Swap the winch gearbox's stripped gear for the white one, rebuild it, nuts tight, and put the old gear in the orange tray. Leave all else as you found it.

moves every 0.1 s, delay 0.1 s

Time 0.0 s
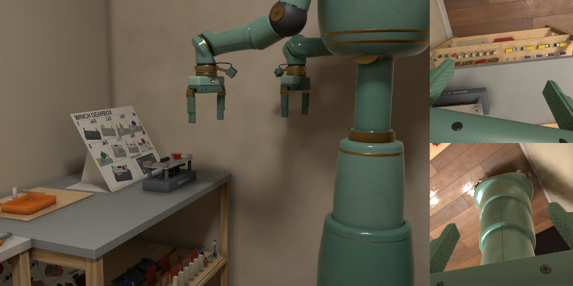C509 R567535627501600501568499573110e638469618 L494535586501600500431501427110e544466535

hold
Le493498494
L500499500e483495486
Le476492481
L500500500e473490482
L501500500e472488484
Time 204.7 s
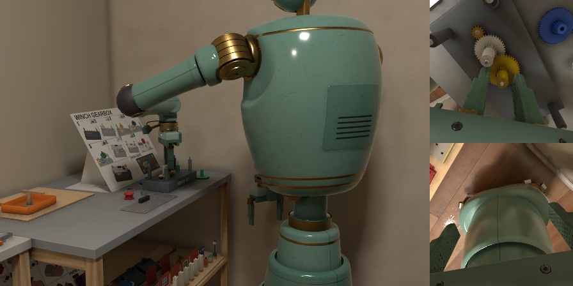C509 R546633643501600500588499548110e613567619 L459580647500600500464500593028e440517577

L485462507
L471475513500499500500
L460493518500498500500
L459509519
L465522516500499501500
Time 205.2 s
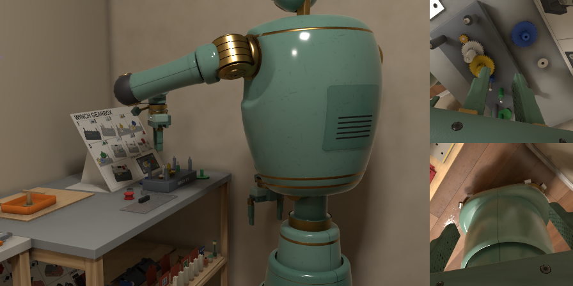C509 R546633643501600501588499548110e613567619 L447568653501600500462500592028e439512580

L480536509500499501500
L493544503
L500543500501499501500
L500534499
L501520499
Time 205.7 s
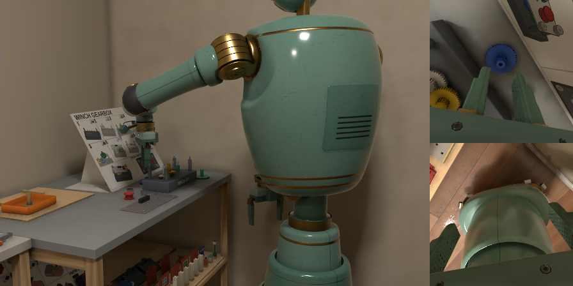C509 R546633643501600500588499548110e613567619 L437588657501600500460501592028e445521586

hold
hold
hold
L500507500
L500513500
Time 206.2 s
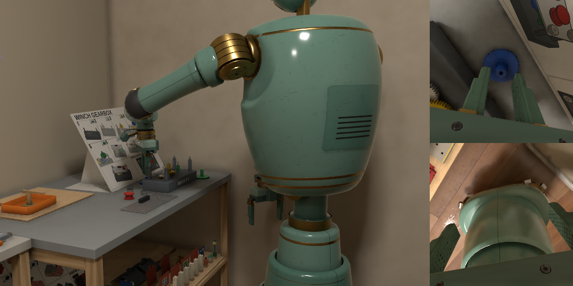C509 R546633643501600500588499548110e613567619 L437591657500600500460500592028e445522585

L500512500
L500507499
L500503499
hold
hold
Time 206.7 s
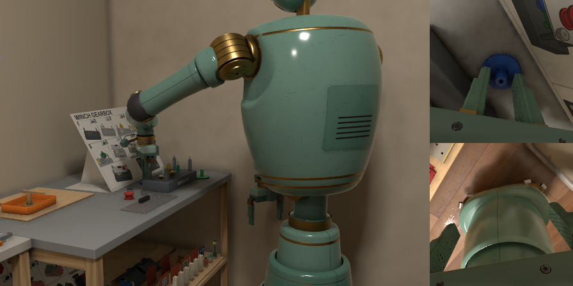C509 R546633643501600500588499548110e613567619 L437596657500600500460500592028e446524586

L500499500500499500472
hold
L501499500500500500500
hold
hold
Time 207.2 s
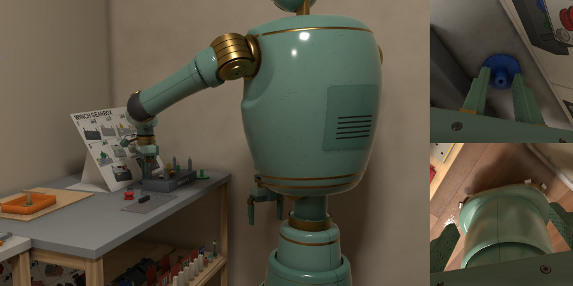C509 R546633643501600500588499548110e613567619 L437596657500600500459500591028e446524586

hold
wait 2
L500498500
L500490500
L500478499
L500464499
